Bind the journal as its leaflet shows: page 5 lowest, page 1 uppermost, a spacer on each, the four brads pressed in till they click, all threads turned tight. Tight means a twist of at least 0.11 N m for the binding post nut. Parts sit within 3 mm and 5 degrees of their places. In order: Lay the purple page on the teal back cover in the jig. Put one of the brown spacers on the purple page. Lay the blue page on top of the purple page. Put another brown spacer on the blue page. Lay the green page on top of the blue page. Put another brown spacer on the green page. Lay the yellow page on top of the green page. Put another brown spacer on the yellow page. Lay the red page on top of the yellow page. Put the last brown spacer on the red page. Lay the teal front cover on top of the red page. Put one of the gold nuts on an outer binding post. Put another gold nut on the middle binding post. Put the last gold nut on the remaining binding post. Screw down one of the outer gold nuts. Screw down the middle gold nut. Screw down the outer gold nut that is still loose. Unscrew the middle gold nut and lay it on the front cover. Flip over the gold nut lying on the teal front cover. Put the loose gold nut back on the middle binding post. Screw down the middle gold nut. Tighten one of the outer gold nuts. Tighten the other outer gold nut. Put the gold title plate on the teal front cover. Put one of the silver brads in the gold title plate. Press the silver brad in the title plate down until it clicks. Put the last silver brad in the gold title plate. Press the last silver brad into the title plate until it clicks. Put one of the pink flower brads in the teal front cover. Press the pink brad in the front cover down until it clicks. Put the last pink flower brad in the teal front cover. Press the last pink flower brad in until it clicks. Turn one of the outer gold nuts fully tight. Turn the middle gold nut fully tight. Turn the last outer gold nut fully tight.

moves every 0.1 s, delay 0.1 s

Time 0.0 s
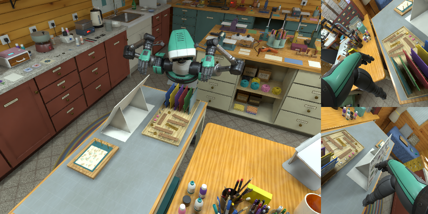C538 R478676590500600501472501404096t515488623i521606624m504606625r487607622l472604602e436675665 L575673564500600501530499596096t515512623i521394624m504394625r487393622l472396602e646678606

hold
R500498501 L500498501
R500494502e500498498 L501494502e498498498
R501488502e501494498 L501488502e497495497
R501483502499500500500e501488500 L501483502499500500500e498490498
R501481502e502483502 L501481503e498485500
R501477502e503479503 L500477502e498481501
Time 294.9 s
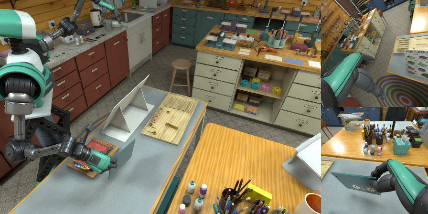C538 R446693401523579557584514447000t515542624i524554625m507555625r490543556l478541551e340686413 L421597597500600500405500468096t515512623i521394624m504394625r487393622l472396602e343611620

R487507487515489509500
R485507488514490511500
R484507490512490513500
R483507491511491515500
R482507493510491516500
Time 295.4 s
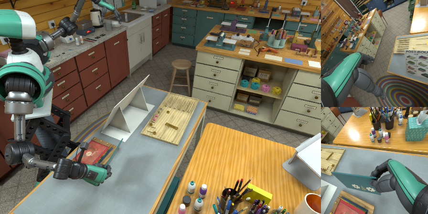C538 R438696394499564577587539469000t515542624i524554625m507555624r490543556l478541551e345680405 L421597597500600500405500468096t515512623i521394624m504394625r487393622l472396602e343611620

R481507495509493517500e515478480
R480507498507494518500e509473477
R479508500506495519500e504469475
R478509503505496519500e503469476
R478509505505498520500e503470479
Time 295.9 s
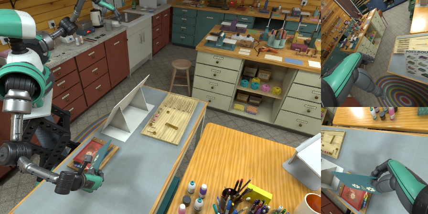C538 R428699391472548583574566487000t515541624i524554625m507555624r490543556l478541551e348670396 L421597597500600500405500468096t515512623i521394624m504394625r487393622l472396602e343611620

R478509508504500520500e503472482
R478510510504501520500e503474485
R478512513503502520500e503478488
R477513516503504520500e503483491
R476514519503505520500e501486493
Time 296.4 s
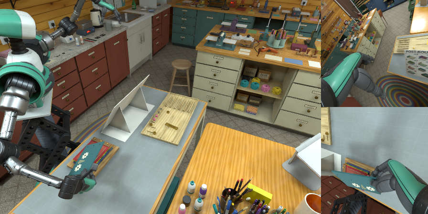C538 R416703394459529586547588492000t515541624i524554625m507555624r490543556l478541551e345658388 L421597597500600500405500468096t515512623i521394624m504394625r487393622l472396602e343611620

R476515522504506519500e499493497
R476519524504507519500e498500500
R476521527504508518500
R474525529503509518500
R478522526503508514500
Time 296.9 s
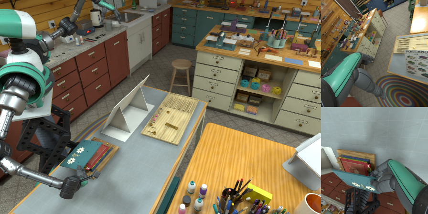C538 R404711404462511592515599494000t515541624i524554625m507555624r490543556l478541551e339656387 L421597598500600500405500468096t515512623i521394624m504394625r487393622l472396602e343611620

R488513516502504508500
R497504507
Rt508545469i494473484
R500500502
hold
